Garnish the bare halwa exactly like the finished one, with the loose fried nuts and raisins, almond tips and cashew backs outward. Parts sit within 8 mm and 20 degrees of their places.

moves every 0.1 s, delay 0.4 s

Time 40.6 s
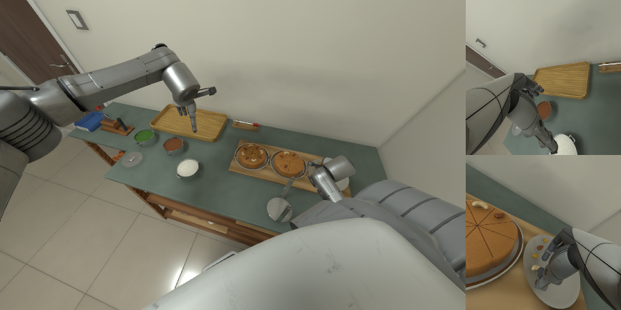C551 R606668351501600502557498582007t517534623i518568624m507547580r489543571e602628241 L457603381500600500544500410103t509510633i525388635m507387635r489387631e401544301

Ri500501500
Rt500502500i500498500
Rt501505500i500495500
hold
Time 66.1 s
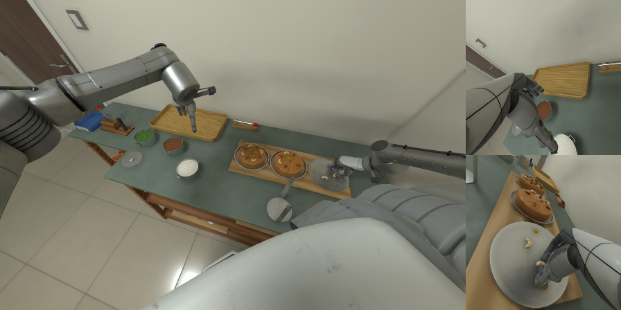C551 R630670353498600501431498572001t518539622i519564623m507547580r489544571e643559274 L457603381500600500544500410103t509510633i525388635m507387635r489387631e400544301

R500491499m500500497r500500497
R500484499t500505498m500500497r500500497
R499479498t500505498m500500497r500501497
R499484498
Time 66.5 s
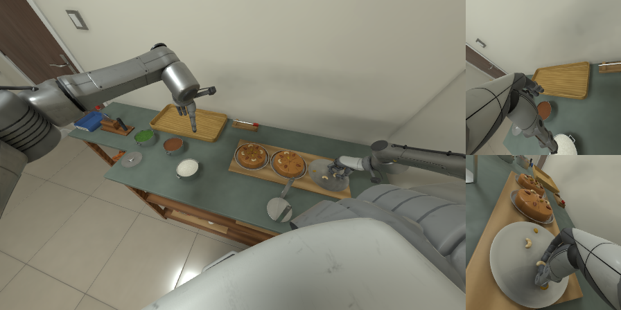C551 R630670353498600501431498572000t518540622i519563623m507548576r489544567e643559274 L457603381500600500544500410103t509510633i525388635m507387635r489387631e400544301

Rt500505498m500500497r500501497
R499499499
Rm500500497r500501498
R499497499500499500500
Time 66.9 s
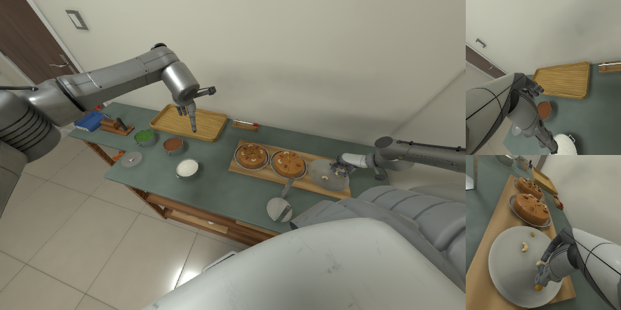C551 R630664353499600501431498572000t518540622i519563623m507548572r489545563e644553273 L456603381500600500544500410103t509510633i525388635m507387635r489387631e400544301

R497489499500492500500e499497505
R493481499500484500500e499497505
R487479500500477499500
R482483499500473499500
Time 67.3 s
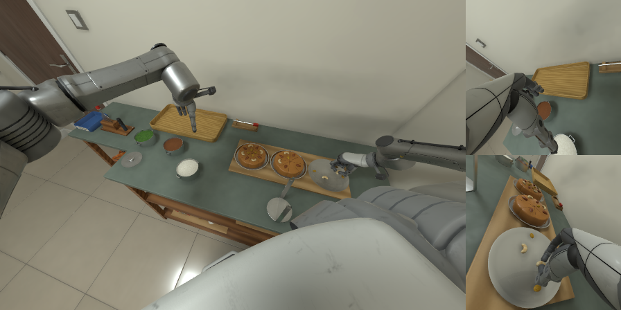C551 R629664353498600501431498572000t518540622i519563623m507548569r489546561e644553273 L456603381500600500544500410103t509510633i525388635m507387635r489387631e400544301

R478487500500471500500
R476491500499470500500e495509520
R475495500499470500500e493510526
R474497500500470500500e492511526
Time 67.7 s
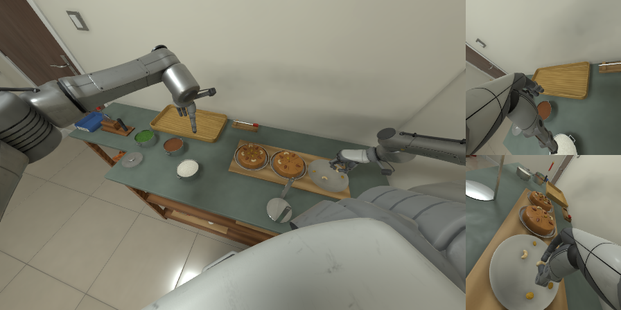C551 R626658353499600501415499553000t518540622i519563623m507548568r489546560e644553274 L456604381500600500544500410103t509510633i525388635m507387635r489387631e400545301

R474498500500471500500
R474498500500471500500
R474498500499471500500
R474498500499471500500
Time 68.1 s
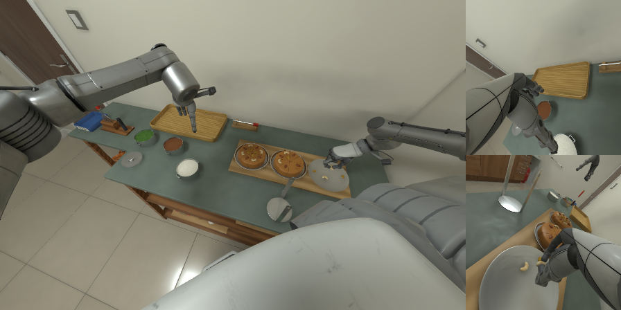C551 R615655353499600500400499507000t518540622i519563623m507548568r489546560e641556283 L456603381500600500544500410103t509510633i525388635m507387635r489387631e400544301

R474499499500471500500
R474499499500471500500
R475498499500471499500
R474498500500471499500
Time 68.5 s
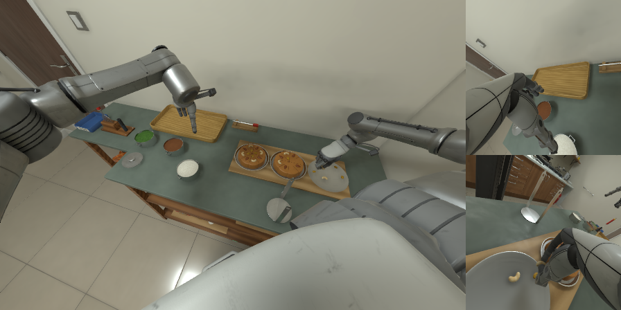C551 R604656354499600500406499466000t518540622i519563623m507548568r489546560e638562292 L457604381500600500544500410103t509510633i525388635m507387635r489387631e400545301

R474499500500471500500
R474499500500471500500
R475500500500471500500
R475502500500471500500
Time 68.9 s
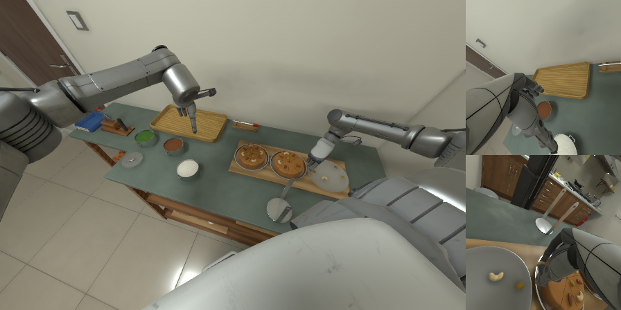C551 R594656355500600500429500430000t518540622i519563623m507548568r489546560e633569301 L457604381500600500544500410103t509510633i525388635m507387635r489387631e400545301

R475505499500471500500
R476507499501472500500
R481511499501476500500
R486513499500481500500e484511517
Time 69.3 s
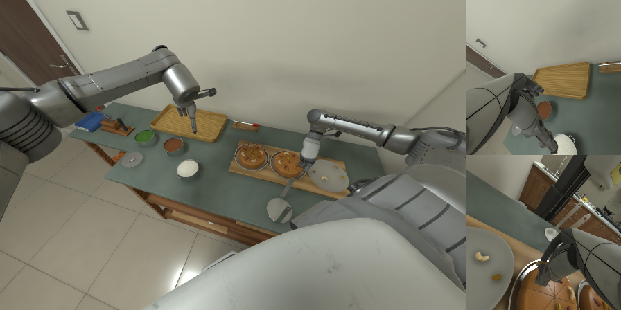C551 R584657355500600499464499407000t518540622i519563623m507548568r489546560e627576309 L457604381500600500544500410103t509510633i525388635m507387635r489387631e400544301

R492512499500489499500e489503514
R497508499t500504499i500497499m500501500r500501500e494499509
Rt500501500i500499500r500501500
R500500498t500499500i500501500m500499500r500499500
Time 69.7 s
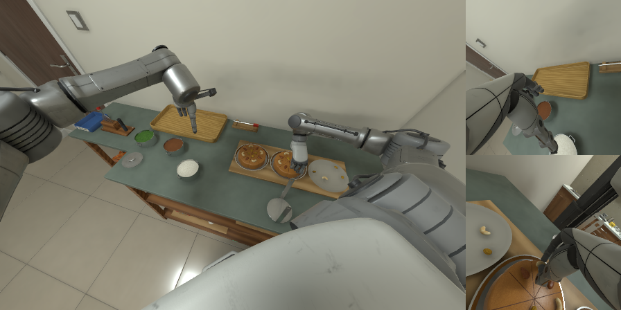C551 R576661356500600500499500400000t518540622i519563623m507548568r489546560e620582316 L457603381500600500544500410103t509510633i525388635m507387635r489387631e401544301

Rm500499500r500499500
Rt500499500
Rt500499500i500501500
Rt500498500i500502500
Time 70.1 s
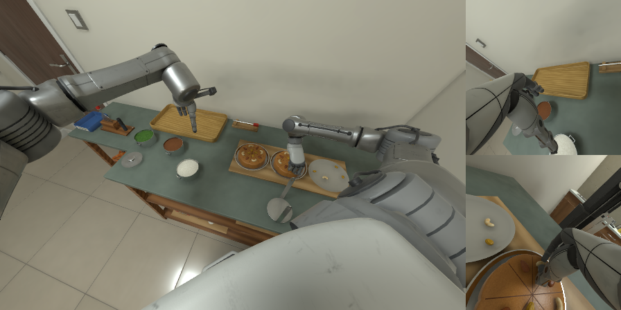C551 R575663356501600500502500400000t518539622i519563623m507548568r489546560e619581318 L457603381500600500544500410103t509510633i525388635m507387635r489387631e401544301

hold
R500498499t500498500m500500504r500499504
R500492499m500500506r500499506
R500487499m500499508r500499507
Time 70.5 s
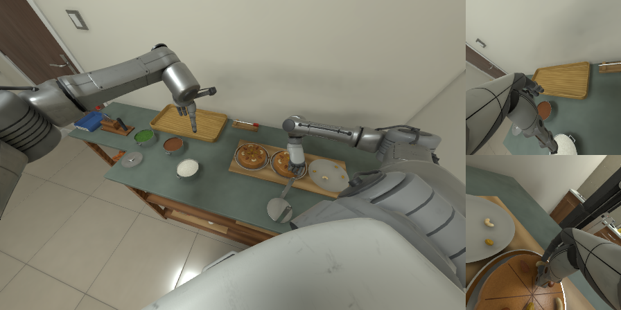C551 R575663356501600500502500400002t518538622i519565623m507547568r489545560e619581318 L457603381500600500544500410103t509510633i525388635m507387635r489387631e401544301

R500489498t500499500m500500507r500499506
Ri499500500m500500505r500499504
Rr500500503
R499499499m499500502
